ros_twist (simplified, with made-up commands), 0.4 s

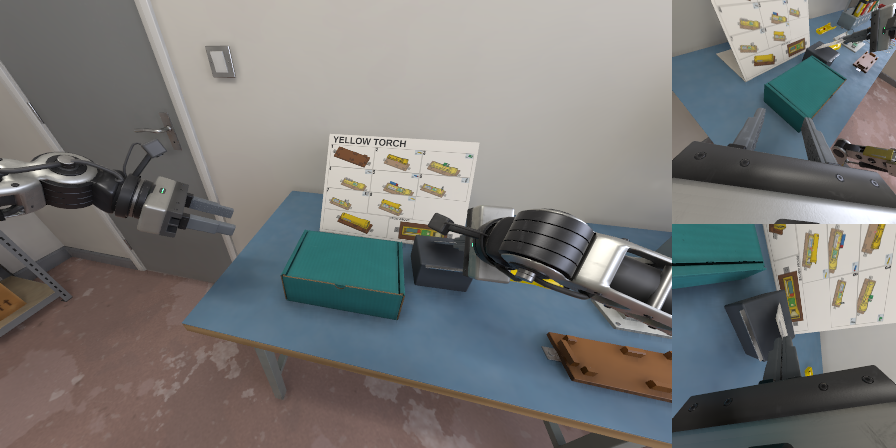R 514 -141 952, 76 4 -64, 64 3 77, 0. L 426 309 995, 50 -67 -55, -80 -60 0, 52. Base. Camera 125 20 1243, 79 19 -58, 23 -97 0

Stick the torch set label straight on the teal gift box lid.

right_twist: {linear: {x: -0.041, y: 0.135, z: 0.088}, angular: {x: -0.01, y: -0.05, z: -0.02}}
right_gripper: {position: 0.000}
left_twist: {linear: {x: 0.000, y: 0.000, z: 0.000}, angular: {x: 0.00, y: 0.00, z: 0.00}}
left_gripper: {position: 0.052}
cmd_vel: {linear: {x: 0.000, y: 0.000}, angular: {z: 0.000}}
